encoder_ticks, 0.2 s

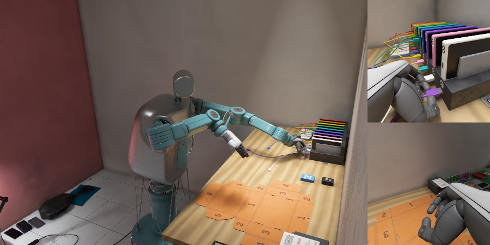R joints 146 62 -113 134 -119 87 -36, 548 -273 218, 54 31 -79, 49 -87 0, 3, tips 18 34 106, 18 60 108, 6 44 74. L joints 97 6 -98 33 -142 65 -42, 821 230 14, 61 -9 -79, -17 -98 -3, 4, tips 18 -32 106, 19 -59 108, 7 -44 68. Torso joints 154. Base. Camera 705 -1463 804, -33 88 -34, 94 33 -5
3713,2756,757,3576,690,3040,1641,3,18,34,106,18,60,108,6,44,74,3148,2116,938,2418,436,2792,1570,4,18,-32,106,19,-59,108,7,-44,68,154,0,0,2048

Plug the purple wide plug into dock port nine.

3713,2755,757,3576,690,3040,1641,3,18,34,106,19,60,108,6,44,73,3148,2111,939,2409,437,2789,1567,0,20,-55,93,23,-38,93,7,-44,66,154,0,0,2048
